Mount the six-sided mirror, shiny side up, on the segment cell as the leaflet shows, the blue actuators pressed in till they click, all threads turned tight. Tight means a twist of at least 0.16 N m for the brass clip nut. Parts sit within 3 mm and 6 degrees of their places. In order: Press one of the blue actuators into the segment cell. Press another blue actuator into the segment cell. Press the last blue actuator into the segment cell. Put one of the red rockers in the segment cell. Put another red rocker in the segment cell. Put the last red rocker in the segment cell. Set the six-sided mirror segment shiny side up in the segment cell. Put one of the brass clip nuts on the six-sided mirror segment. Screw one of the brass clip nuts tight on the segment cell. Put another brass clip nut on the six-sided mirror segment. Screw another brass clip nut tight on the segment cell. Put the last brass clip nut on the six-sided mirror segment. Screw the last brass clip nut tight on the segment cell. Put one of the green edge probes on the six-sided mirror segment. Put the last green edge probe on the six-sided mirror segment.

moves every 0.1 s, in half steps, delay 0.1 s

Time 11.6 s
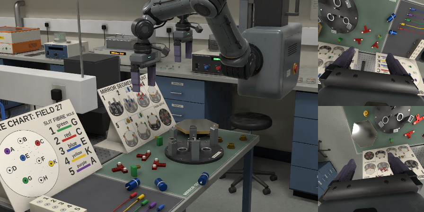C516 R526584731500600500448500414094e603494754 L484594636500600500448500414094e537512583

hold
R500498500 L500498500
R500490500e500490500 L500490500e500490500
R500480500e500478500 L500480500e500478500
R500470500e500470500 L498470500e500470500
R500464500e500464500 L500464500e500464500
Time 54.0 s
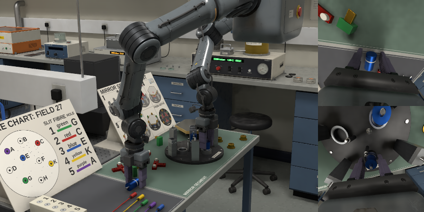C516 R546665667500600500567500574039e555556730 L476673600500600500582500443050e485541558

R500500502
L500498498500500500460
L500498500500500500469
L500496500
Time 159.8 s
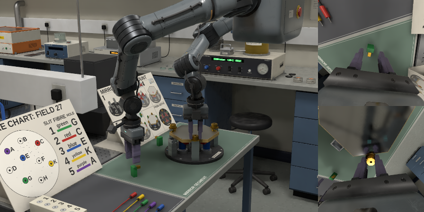C516 R533648650500600500599500489025e550556716 L472658621500600500449500586044e479537568

R500504498500618500500e500502498
R500504498500616500500e498496500
R500504498500608500516e502502500
R500504498500570500500
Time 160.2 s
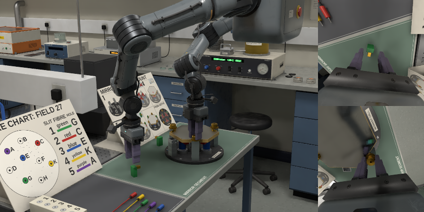C516 R533648649500600500564500423025e550556716 L472658621500600500449500586044e479537568

hold
hold
R498500501
hold
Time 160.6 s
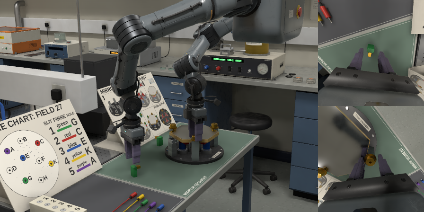C516 R533649649500600500537500407041e551557716 L472658621500600500449500586044e479537568

R500500500500492500500
R500498500500452500500
R500496500500408500500
R500498500498386500500e475458494
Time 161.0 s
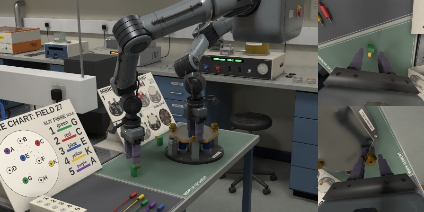C516 R532648649500600500560500420041e550556716 L472658621500600500449500586044e479537568

R502500500498384500500
R500500500500384500500
R500500500500382500500e484472488
R500500500500382500500e491482494
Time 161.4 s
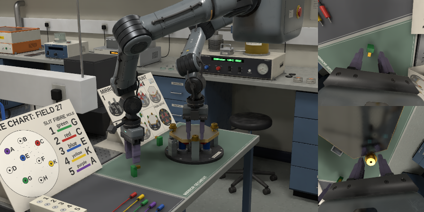C516 R533648649500600500600500495041e545547714 L472658621500600500449500586044e479537568

R500500500500384500500e498494500
R502500499500384500500e502504500
R500500500500384500500e503506503
R500500500500384500500e500500500
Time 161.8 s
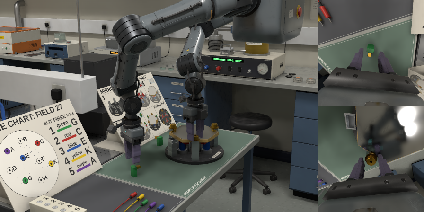C516 R533648649500600500567500575041e544545713 L472658621500600500449500586044e479537568

R500500500500382500500e499498498
R500500500500382500500e501502502
R500500500500384500500e503504505
R500500500500384500500e500498502
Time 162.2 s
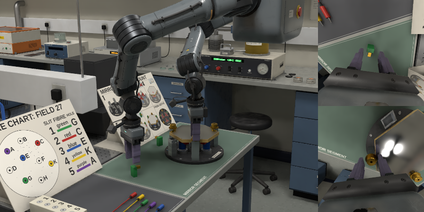C516 R533648649500600500495500600041e544545713 L472658621500600500449500586044e479537568

R500500500500384500500e498496500
R500500500500384500500e500498502
R500500500498384500500e501504502
R500500500500384500500e500500500
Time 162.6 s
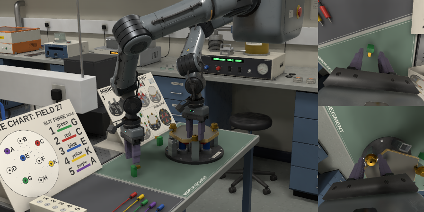C516 R533648649500600500420500560041e544545713 L472658621500600500449500586044e479537568

R500500500500382500500e500498500
R500500500500382500500e500500500
R500500500500392500460e497494497
R500500500500432500500
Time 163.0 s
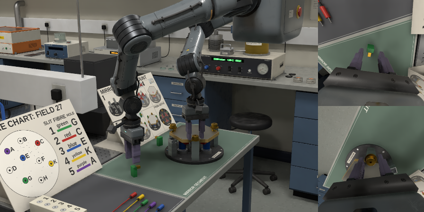C516 R532648649500600500403500475041e544545713 L472658621500600500449500586044e479537568

hold
hold
R500500500500500500500
hold
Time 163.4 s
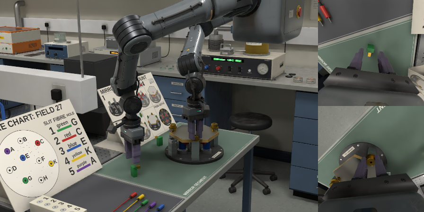C516 R533648649500600500415500448025e543544713 L472658621500600500449500586044e479537568

R500500500
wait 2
R500500500500550500500
R500500500500598500500
R500500500500616500500
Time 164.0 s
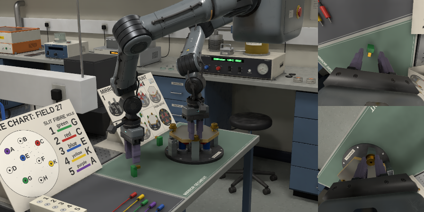C516 R533648649500600500408500461025e544545713 L472658621500600500449500586044e479537568

R500500500500618500500
R500500500500616500500
R500500500500616500500e517528506
R500500500500616500500e510514502
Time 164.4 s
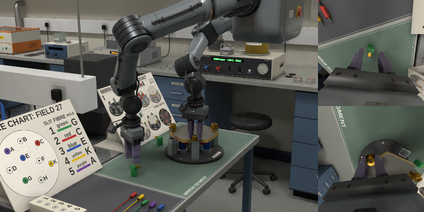C516 R532648649500600500417500556025e549554716 L472658621500600500449500586044e479537567

R500500500500616500500e502504500
R500500500500618500500e498496500
R500500500500618500500e502504500
R500500498500618500500e502502500
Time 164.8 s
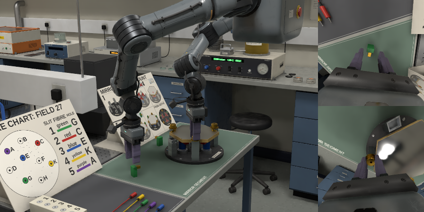C516 R532649649500600500490500600025e550555716 L472658621500600500449500586044e479537568

R500500498500616500500e498498500
R500500498500616500500e500500500
R500500498500618500500e500500500
R500500498500618500500e500502498
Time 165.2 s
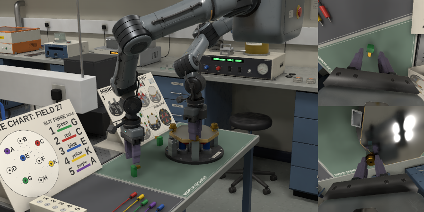C516 R532649650500600500563500578025e550556716 L472658621500600500449500586044e479537568

R500500498500616500500e502504499
R500500498500616500500e500500498
R500500498500616500500e497496497
R500500498500618500500e498498500
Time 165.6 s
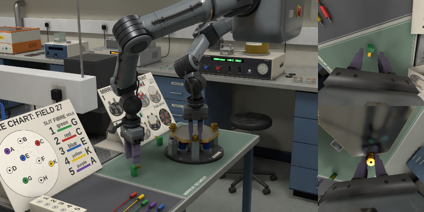C516 R533649650500600500599500489025e550556716 L472658621500600500449500586044e479536568

R500500498500618500500e500500500
R499500498500618500500e502502499
R499500498500608500516e502504499
R499500498500568500500
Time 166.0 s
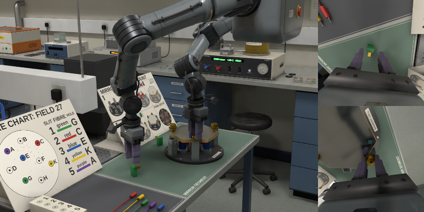C516 R533649650500600500555500416025e550556716 L472658621500600500449500586044e479536568

hold
hold
R500500502500492500500
R500500502500450500500
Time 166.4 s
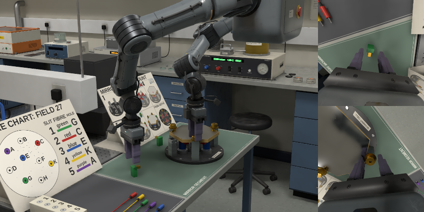C516 R532649649500600500537500407041e551557716 L472658621500600500449500586044e479537568

R500500502500406500500e478466497
R500500500500388500500
R500500500500384500500
R502500499500382500500e477456486
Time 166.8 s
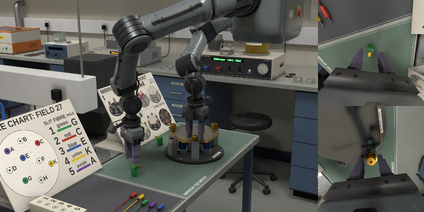C516 R533649649500600500588500453041e547551715 L472658621500600500449500586044e479537567

R500498500500384500500e485470492
R500498500500384500500e496490499
R502500500500382500500e500500500
R502500500500382500500e500500500
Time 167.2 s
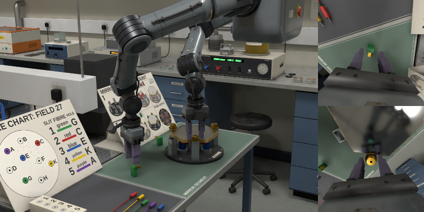C516 R533649649500600500592500539041e544545714 L472658621500600500449500586044e479537568

R500500500500384500500e502504500
R500500500500384500500e500502500
R500500500500384500500e497496497
R500500500500382500500e499498498
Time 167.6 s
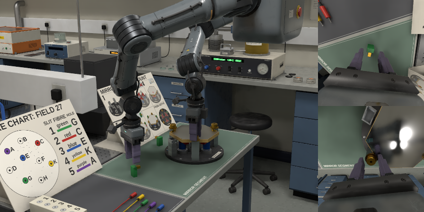C516 R533649649500600500528500596041e544545714 L473658621500600500449500586044e479537568

R500500500500382500500e504506501
R500500500500384500500e502504500
R500500500500384500500e498496500
R500500500500382500500e499498498
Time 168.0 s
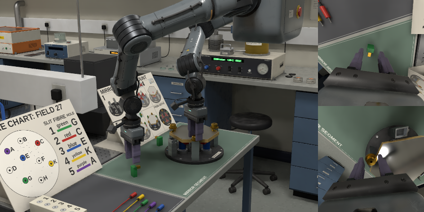C516 R533649649500600500444500583041e544546713 L472658621500600500449500586044e479537568

R500500500500384500500e500500500
R500500500498384500500e501502502
R500500500500382500500e500500500
R500500500500384500500e500502498
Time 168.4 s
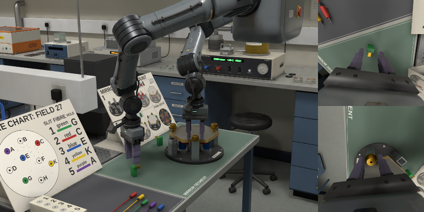C516 R533648649500600500400500508041e544545713 L472658621500600500449500586044e479537568

R500500500500392500460
R500500502500432500500
hold
hold
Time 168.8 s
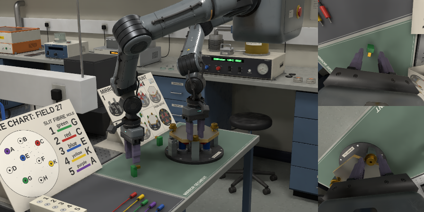C516 R532649649500600500415500448041e543543712 L472658621500600500449500586044e479537568

hold
hold
hold
hold
R500500498500548500500e518536512
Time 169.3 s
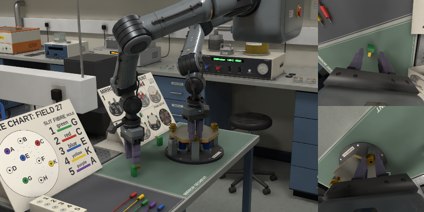C516 R533649649500600500415500448025e543543712 L472658621500600500449500586044e479537568

R500500498500598500500
R500500498498616500500
R500500498498618500500
R500500498500618500500
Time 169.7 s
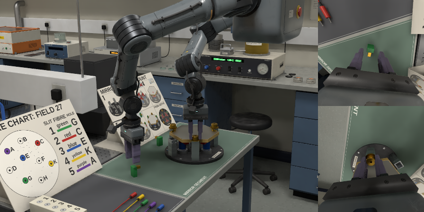C516 R533649649500600500400500503025e547551715 L472658621500600500449500586044e479537568

R500500498500616500500e514522503
R500500498500616500500e504506501
R500500498500616500500e498496500
R500500498500618500500e503504503
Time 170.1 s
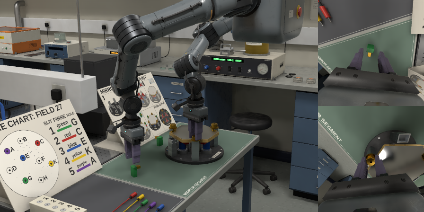C516 R533649649500600500448500586025e550556716 L472658621500600500449500586044e479537568

R500500498500618500500e504506501
R500500498500618500500e498496501
R500500498500616500500e498496501
R500500498500616500500e502502500
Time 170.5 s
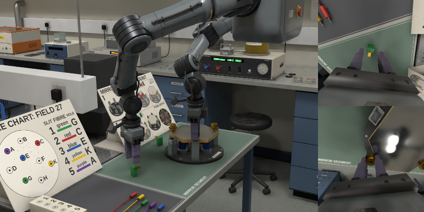C516 R533649649500600500534500594025e550556716 L472658621500600500449500586044e479537568

R500500498500618500500e502502500
R500500498500618500500e502504500
R500500498500616500500e500502500
R500500498500616500500e498496500
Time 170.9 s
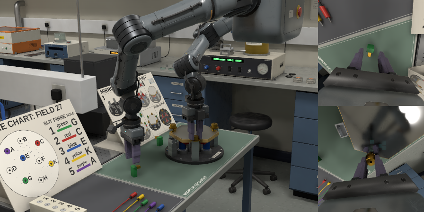C516 R533649649500600500594500533025e550556716 L472658621500600500449500586044e479537568

R500500498500618500500e498496500
R500500498500618500500e500500500
R500500498500618500500e502502500
R500500500500618500500e504504501
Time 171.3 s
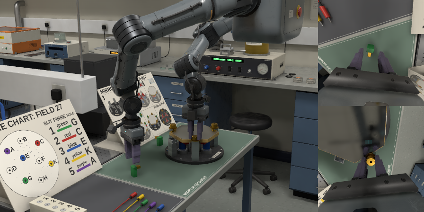C516 R533649649500600500585500447025e550556716 L472658621500600500449500586044e479537568

R500500500500608500516e500500500
R500500500500566500500
R500500498500524500500
hold
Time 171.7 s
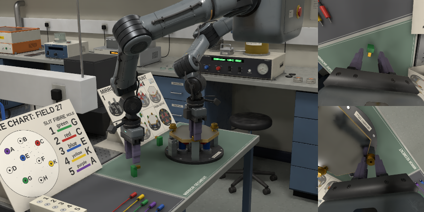C516 R533649649500600500538500407025e550556716 L472658621500600500449500586044e479537568

hold
hold
R500500502500490500500e494492501
R500500502500450500500e486478499
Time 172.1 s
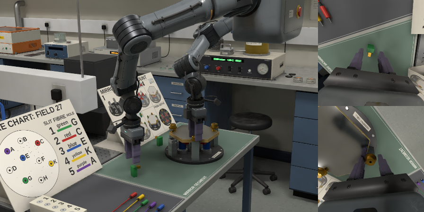C516 R533649649500600500538500407041e551557716 L472658621500600500449500586044e479537568

R500500500500408500500
R498500500500388500500
R500500500500382500500e476458490
R500500500500382500500
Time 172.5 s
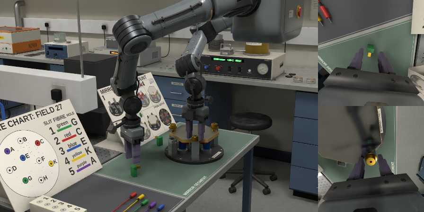C516 R532649649500600500582500443041e547551715 L472658621500600500449500586044e479537568

R500500500500384500500e487476493
R500500500498384500500e500496502
R502500500500382500500e503504503
R500500500500382500500e500500500
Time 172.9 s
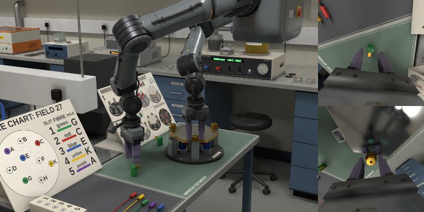C516 R533649649500600500592500539041e544545714 L472658621500600500449500586044e479537567

R500500500500384500500e498498500
R500500500500384500500e500500500
R500500500500384500500e500498500
R500500500500384500500e500500500
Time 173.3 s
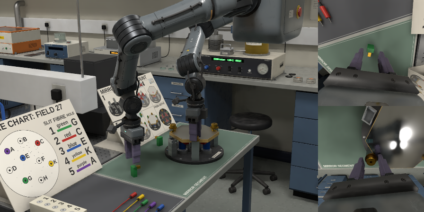C516 R533649649500600500528500596041e544545714 L472658621500600500449500586044e479537567

R500500500500382500500e501502502
R500500498500382500500e502504500
R500500500500384500500e500498500
R500500500500384500500e500498502
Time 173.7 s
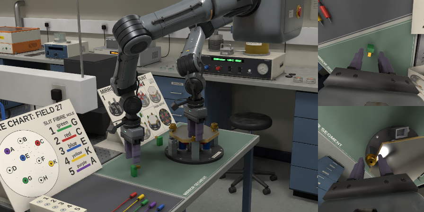C516 R533649649500600500443500582041e544546713 L472658621500600500449500586044e479537568

R500500500500384500500e500500502
R500500500500384500500e501502502
R500498500500382500500e500498502
R500500500500382500500e498496500
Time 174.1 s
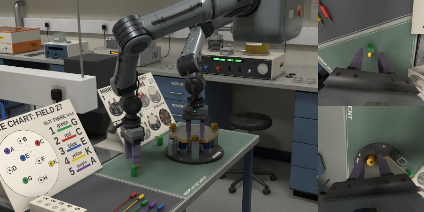C516 R533649649500600500400500508041e544546713 L472658621500600500449500586044e479537568

R500500500500392500460e501502502
R500500500500432500500
hold
hold
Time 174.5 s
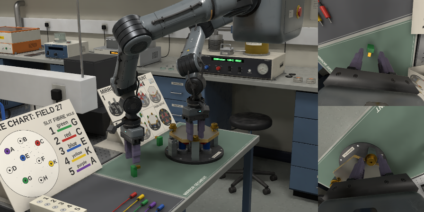C516 R533649649500600500415500448041e544545713 L472658621500600500449500586044e479537568

hold
hold
hold
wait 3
R500500500500548500500e512524509
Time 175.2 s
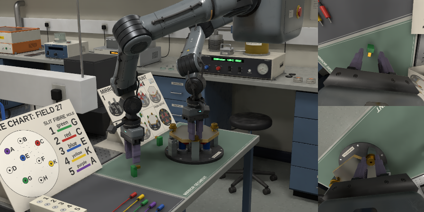C516 R533649649500600500415500448025e544545713 L472658621500600500449500586044e479537568

R500500500500596500500
R500500500498614500500
R500500500498616500500
R500500500500616500500e518528504
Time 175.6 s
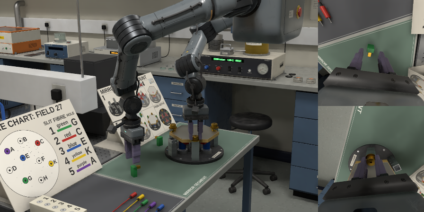C516 R533649649500600500400500502025e547552715 L472658621500600500449500586044e479537567

R500500500500616500500e510516500
R500500500500614500500e504506501
R500500500500614500500e502502500
R500500500500616500500e500500500
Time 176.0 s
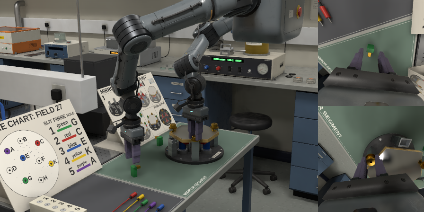C516 R533649649500600500438500578025e550556716 L472658621500600500449500586044e479537568

R500500498500616500500e498496500
R500500498500616500500e502504500
R500500498500616500500e502504500
R500500498500614500500e500498502
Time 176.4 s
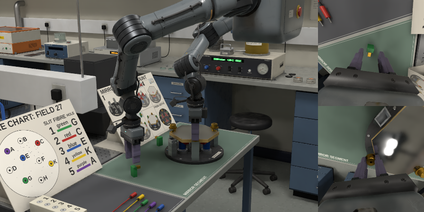C516 R532649649500600500521500598025e550556716 L472658621500600500449500586044e479537568

R500500498500614500500e500498500
R500500498500616500500e500500500
R500500498500616500500e498496500
R500500498500616500500e502502500
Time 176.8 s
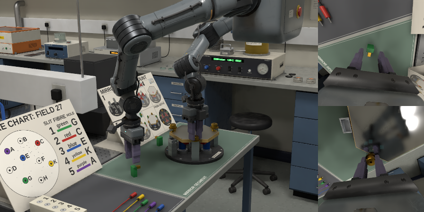C516 R533649650500600500588500547025e550556716 L472658621500600500449500586044e479537568

R500500498500612500500e502502500
R500500498500602500500e500500500
R500500498500590500500e498498500
R500500498500584500500e500500500
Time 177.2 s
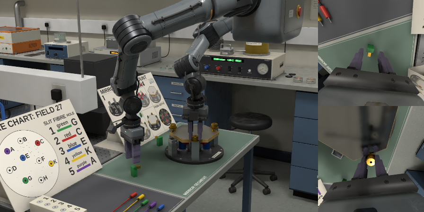C516 R533649650500600500594500467025e550556716 L472658621500600500449500586044e479536568

R500500500500584500500e500498502
R502500500500584500500e500500502
R502500500500578500500e498498501
R502500500500550500500
